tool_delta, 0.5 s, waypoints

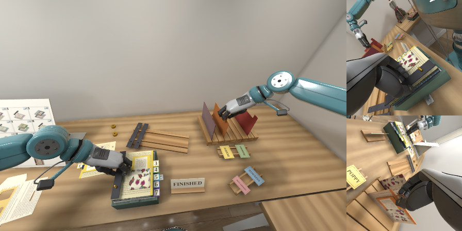R 245 391 400, -2 94 34, -99 2 -14, 12, tips 15 33 125, 21 60 126, 4 61 126. L -192 447 177, 3 100 1, -99 3 -13, 20, tips 15 -27 124, 21 -62 126, 4 -63 126. Base. Head -7 44. Camera 550, 0 69 72, 100 0 0

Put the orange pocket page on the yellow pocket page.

R500500499500500501488t500507500i500493500m500494500 L500500501499501500486t500498500i500501500m500501500 B500500500
